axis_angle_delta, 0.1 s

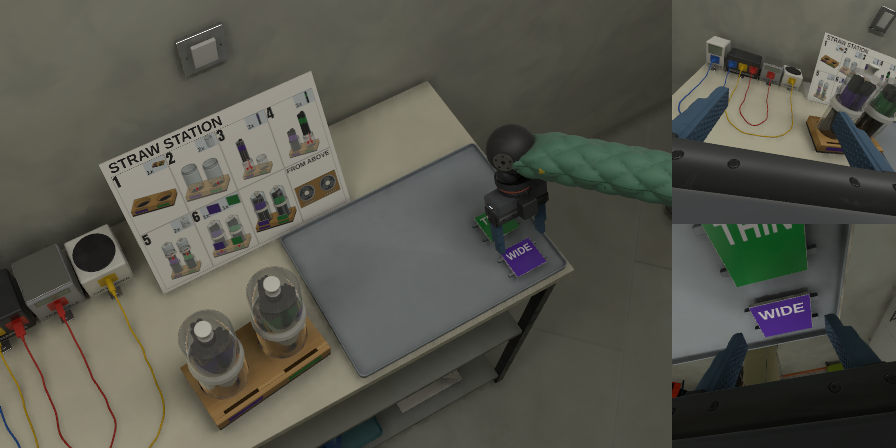R 747 -451 62, -42 5 -91, -12 -99 1, 82. L 656 418 245, 97 -19 -12, -18 -98 8, 110. Base. Camera 379 234 1407, 39 -27 -88, -59 -81 -2

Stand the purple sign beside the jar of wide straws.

right position: 0.0 0.0 -0.1
left position: 0.0 0.0 0.0; rotation: 0.42 -0.91 -0.01 0.1
base: 0.0 0.0 0.0
